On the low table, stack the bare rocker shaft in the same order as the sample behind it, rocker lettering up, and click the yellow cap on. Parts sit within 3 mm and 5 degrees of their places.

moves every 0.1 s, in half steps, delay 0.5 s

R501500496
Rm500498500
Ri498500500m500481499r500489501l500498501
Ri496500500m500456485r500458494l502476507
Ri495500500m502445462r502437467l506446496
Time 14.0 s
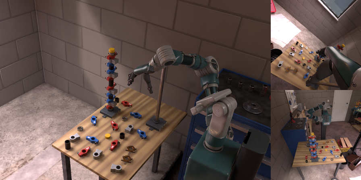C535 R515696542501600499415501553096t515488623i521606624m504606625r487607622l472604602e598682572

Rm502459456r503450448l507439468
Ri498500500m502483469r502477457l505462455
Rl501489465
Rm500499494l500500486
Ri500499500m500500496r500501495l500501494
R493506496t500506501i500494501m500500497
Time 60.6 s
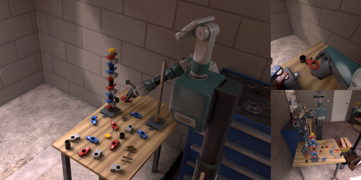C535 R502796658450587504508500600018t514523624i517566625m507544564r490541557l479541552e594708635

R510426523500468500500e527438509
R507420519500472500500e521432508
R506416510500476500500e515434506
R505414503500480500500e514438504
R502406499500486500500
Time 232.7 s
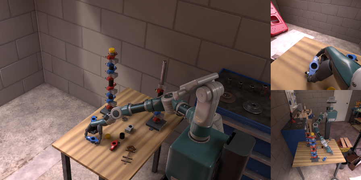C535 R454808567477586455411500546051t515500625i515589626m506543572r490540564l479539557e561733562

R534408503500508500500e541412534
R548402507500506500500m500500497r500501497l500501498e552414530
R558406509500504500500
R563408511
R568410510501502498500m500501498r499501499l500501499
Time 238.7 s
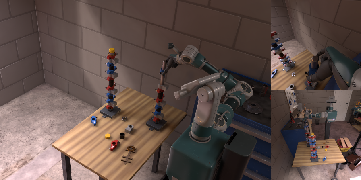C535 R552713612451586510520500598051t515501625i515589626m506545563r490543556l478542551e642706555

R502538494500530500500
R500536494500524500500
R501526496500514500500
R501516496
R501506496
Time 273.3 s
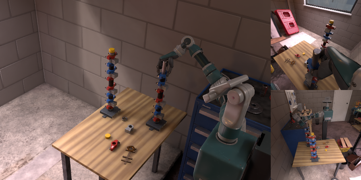C535 R550718611487587452403500525021t515521624i515569626m507545563r489543556l478541550e626712571

R505464545502526501500t500489500i500513500m499500506l500499506
R495448540502534499500m499500506r500500504
R479434534505536497500l501500504
R457426522507536498500t500499500r500500502
R439430511507536496500e461458498
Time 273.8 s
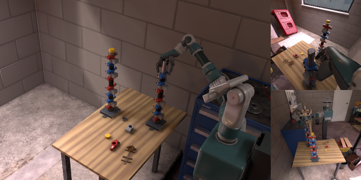C535 R552715617484587453405500532039t515509625i514583625m507544568r490540561l478539554e623709572

R428456497505538495500
R425486486505538497500
R428520476502538499500
R429544471502536499500
R434560468502536501500
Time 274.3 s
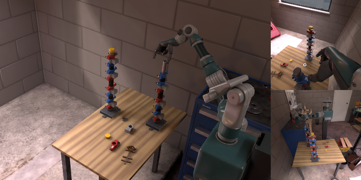C535 R541697627472589465422500563050t515503625i514591625m506544574r490540566l479539560e615700572

R437570464500536500500
R441576464500536500500
R446580463500534500500
R450584462499534502500e492530498
R455586461499536502500e488528497
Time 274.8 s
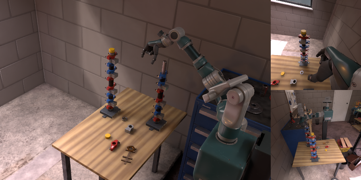C535 R524705622464591477445500584050t515503625i514591625m506544574r490540566l479539560e614705572

R461590461499536502500
R465594460499536502500
R474596460499536502500
R482596460499538504500
R491598458499538504500
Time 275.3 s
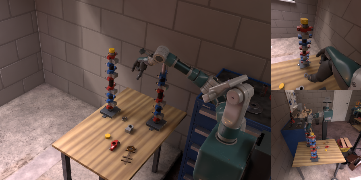C535 R508730612458590491479500598050t515503625i514591625m506544574r490540566l479539560e611713572

R499598458499538504500e478542488
R508598461501536504500e483540487
R514598462501536504500e486546484
R520600464501534504500e488550482
R523602467501532504500e489552480
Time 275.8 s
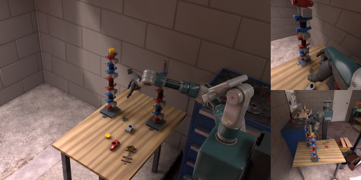C535 R503754603455589504509500600050t515503625i514591625m506544574r490540566l479539560e605725570

R522604473501526502500e489550478
R516604477502522501500e486548476
R510592486502516501500e488542476
R504578493e489534480
R503558497500504500500e492522485
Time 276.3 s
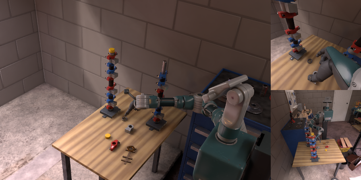C535 R507783594455587521543500591050t515503625i514591625m506544574r490540566l479539560e601737565

R501540496
R501518498
hold
hold
hold
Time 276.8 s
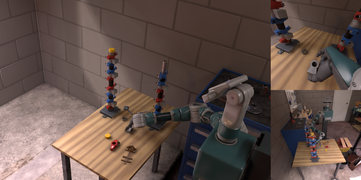C535 R509805592457587526551500586050t515503625i514591625m506544574r490540566l479539560e598747560

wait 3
R500498500
hold
R501498498
hold
Rt500502500i500498500
R501500498t500507500i500492500
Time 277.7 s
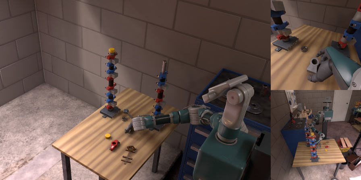C535 R509806592457587526551500586050t515503625i514591625m506544574r490540566l479539560e598748559

R499502498499500502500t500511500i500489500
R499502498t500511500i500489500
Rt500510500i500490500
Rt500502500i501496500
Rt501512498i502486498m500500498r500500498l500500498
Rt502522496i503476495m501500497r500500497
Rt502526495i503474494l501500497
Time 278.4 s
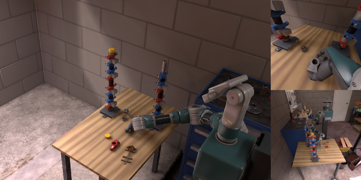C535 R509807592457586525551500586036t515512625i514581626m506544574r490540566l479539560e598748559

Rt502529494i503472493m500500497r500500497
Rm500500497r500500497l501501498
Rm500500497l500500498
R501494498t503529494m500500497r500500497l500500498
R501478498500498500500
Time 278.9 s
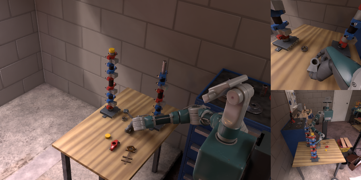C535 R509807592457586525551500586033t515513624i515578625m507544571r490540563l479539557e598748559

R498456499500496500500m500500497r500501497l500501498
R496428501500488500500
R492406506502482501500m500500497r500501498l500501498e518458526
R485396510502478501500e514450526
R479396515500478500500e506452522
R482394522500478500500m500501499r500501499l500501499e507454520
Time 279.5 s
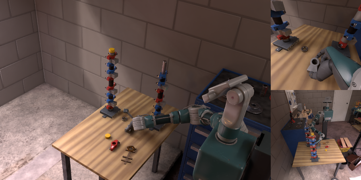C535 R509804592457587525551501586033t515514624i515578625m506544567r490540559l479540554e599747560

R488394528500478500500e516456519
R500394531500476500500e522454518
R508394531500476500500e531454517
R514394533502476501500e533454515
R518396534502474501500e532456513
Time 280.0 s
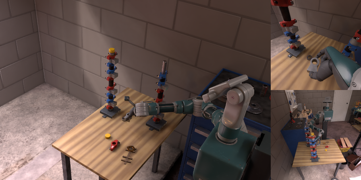C535 R505779595453586517535500594033t515514624i515578625m506544563r490541557l478541552e602735566

R520398532500472500500e530456510
R525398531499472502500
R529398533499472502500
R532400534500472500500
R535400532502472501500
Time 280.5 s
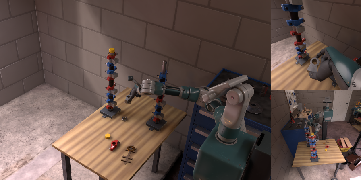C535 R506752604450587507514500599033t515514624i515578625m506545563r490542556l478542551e610722571

R538402529502472501500
R545404526500470500500
R549406526500468500500
R558412524502468501500
R566420518502468501500
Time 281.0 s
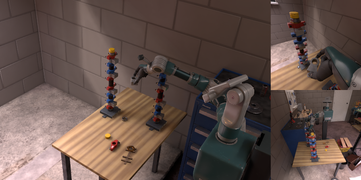C535 R513725613450586493487501599033t515514624i515578625m506545563r490542556l478542551e617713572

R578430511502466501500
R588440503500466500500e523472498
R597454495500466500500e536478495
R598466489500466500500
R589480485500470500500
